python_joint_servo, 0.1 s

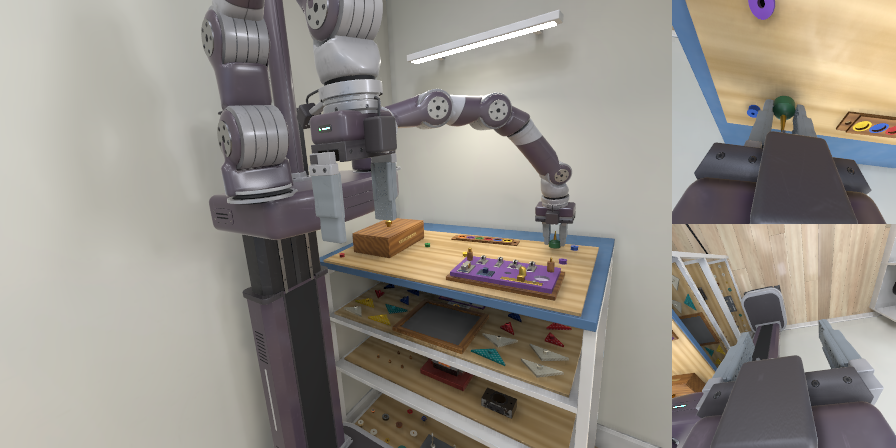R joints 12 -3 25 120 0 38 -12, 332 -245 315, 0 0 -100, 0 -100 0, 94. L joints 47 78 7 55 -15 32 -126, 417 617 44, 1 21 -98, -100 3 0, 31. Torso joints 872. Base. Camera 567 -549 405, -66 72 -23, 75 65 -11
right.servo_j([0.212, -0.056, 0.431, 2.097, 0.001, 0.671, -0.212])
right.gripper.move(0.094)
left.servo_j([0.821, 1.360, 0.122, 0.956, -0.266, 0.551, -2.205])
left.gripper.move(0.031)
torso.move(0.872)
base.move(0.000, 0.000, 0.000)

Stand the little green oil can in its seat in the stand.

right.servo_j([0.216, -0.056, 0.432, 2.096, 0.002, 0.670, -0.217])
left.servo_j([0.776, 1.163, 0.193, 1.143, -0.306, 0.506, -2.114])
left.gripper.move(0.026)
